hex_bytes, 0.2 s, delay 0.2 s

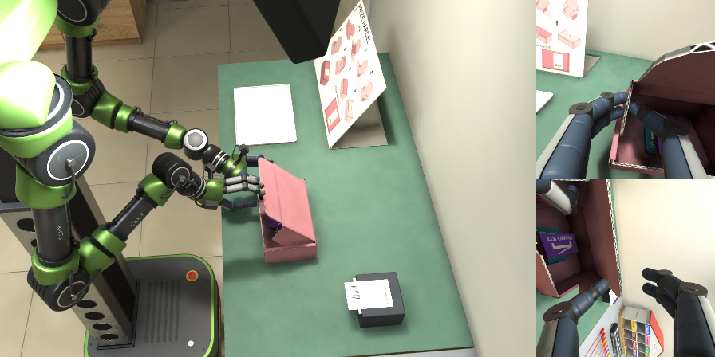R -72 1185 816, 94 34 11, 33 -94 4, 45, tips 0 -32 145, 12 31 146, -12 30 147. L -27 1296 976, 91 39 14, 17 -4 -99, 0, tips 0 9 144, 12 -5 144, -12 -8 145. Base. Camera 1434, -3 80 59, 100 3 0

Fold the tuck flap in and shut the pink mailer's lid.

82C7A88B282580780BC1F80082C8008007E48008007D7800800800800800800800FFF800800800800800800800800800800800800
